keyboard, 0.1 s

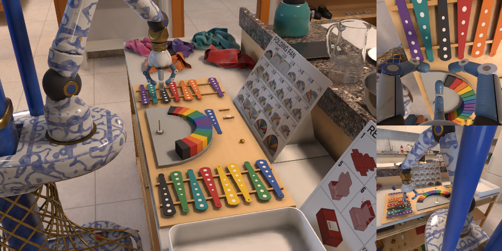R -114 689 1411, 0 100 -1, 91 0 -42, 40, tips 0 -28 132, 24 14 133, -24 14 133. Base. Camera 1573, -1 52 85, 100 2 0

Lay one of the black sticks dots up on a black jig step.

> a1 f8 w21 e7 x1
